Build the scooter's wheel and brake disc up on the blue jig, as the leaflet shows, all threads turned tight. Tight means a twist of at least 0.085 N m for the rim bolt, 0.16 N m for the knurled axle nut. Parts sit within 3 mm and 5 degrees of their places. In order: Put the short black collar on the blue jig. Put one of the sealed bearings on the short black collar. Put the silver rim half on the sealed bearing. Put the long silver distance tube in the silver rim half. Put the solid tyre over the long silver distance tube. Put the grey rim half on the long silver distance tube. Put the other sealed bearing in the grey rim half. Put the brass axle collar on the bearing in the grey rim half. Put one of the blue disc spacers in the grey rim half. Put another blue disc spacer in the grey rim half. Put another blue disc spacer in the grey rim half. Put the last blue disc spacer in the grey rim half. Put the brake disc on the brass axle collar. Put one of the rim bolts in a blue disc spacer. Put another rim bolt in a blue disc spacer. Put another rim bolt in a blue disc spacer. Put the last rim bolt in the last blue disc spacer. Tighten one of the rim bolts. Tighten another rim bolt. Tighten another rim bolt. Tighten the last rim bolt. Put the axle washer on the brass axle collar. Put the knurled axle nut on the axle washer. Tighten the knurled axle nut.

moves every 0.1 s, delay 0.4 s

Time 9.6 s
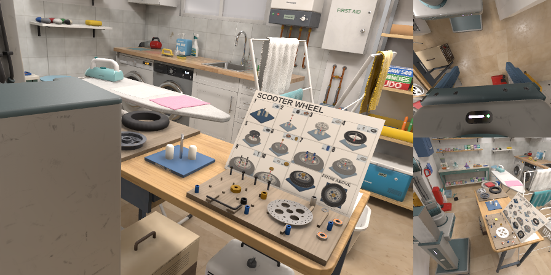C520 R341526362500600500429500430110e428463348

B518499422
B519499419
R500500501 B520499414
B521498411
B521498408
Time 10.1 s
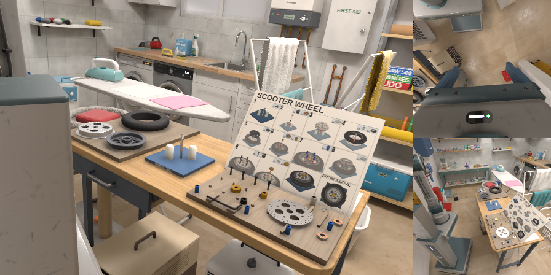C520 R344526387500600500416500446110e426463355

B521498407
B521498408
B522498407
B522498408
B521498411
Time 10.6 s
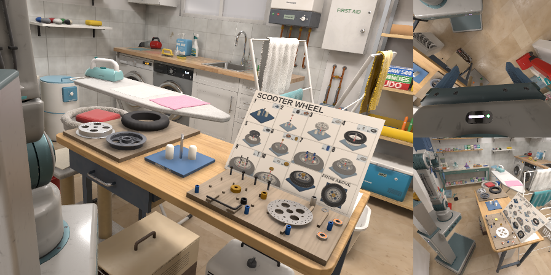C520 R356526420500600500404500473110e425463365

B520498413
B519498417
B519498421
B518498426
B517498432
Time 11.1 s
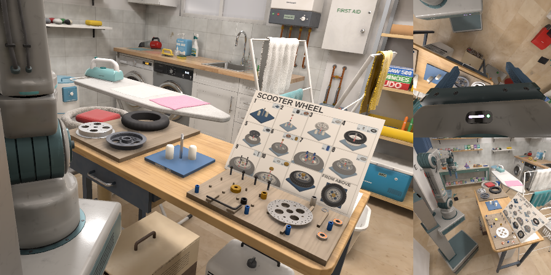C520 R379526450500600500400500504110e427463376

B515498438
B513499445
B512499451
R499499499 B510499458
B509499465
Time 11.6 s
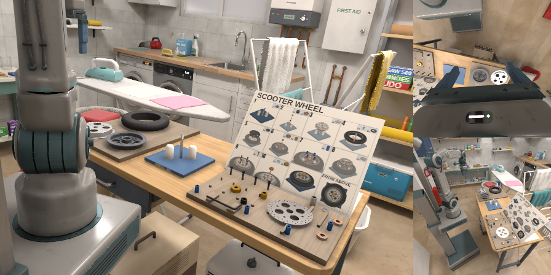C520 R406526468500600500405500532110e432463384

B506499473
B505499481
B503499488
R499500500
hold
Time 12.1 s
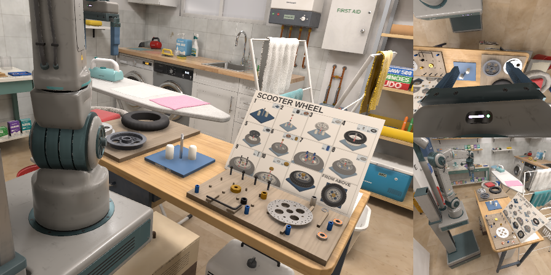C520 R424526476500600500412500547110e436463389

hold
hold
hold
R506499500500498500500 B500500500
R514500500500496500460
